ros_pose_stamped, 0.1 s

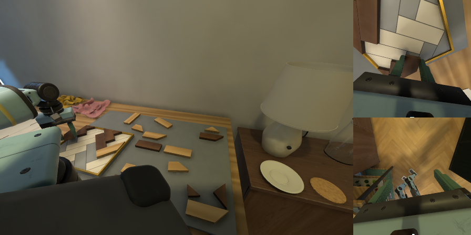R 286 -401 148, 1 -1 -100, -57 -82 0, 110. L 27 723 70, 0 0 -100, -100 4 0, 38. Base. Head 55 32. Camera 175 73 446, 49 69 -53, 82 -57 0
right_pose: {position: {x: 0.2863, y: -0.4012, z: 0.1480}, orientation: {x: 0.954, y: -0.300, z: 0.007, w: 0.003}}
right_gripper: {position: 0.1100}
left_pose: {position: {x: 0.0271, y: 0.7230, z: 0.0696}, orientation: {x: -0.693, y: 0.721, z: 0.001, w: 0.003}}
left_gripper: {position: 0.0381}
base: {forward: 0.0000, left: 0.0000, turn_left: 0.000}
head: {pan: 0.961, tilt: 0.559}

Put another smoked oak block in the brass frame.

right_pose: {position: {x: 0.2864, y: -0.4011, z: 0.1478}, orientation: {x: 0.954, y: -0.300, z: 0.007, w: 0.003}}
left_pose: {position: {x: 0.0240, y: 0.7231, z: 0.0671}, orientation: {x: -0.680, y: 0.734, z: 0.001, w: 0.003}}
left_gripper: {position: 0.0000}
head: {pan: 0.959, tilt: 0.559}
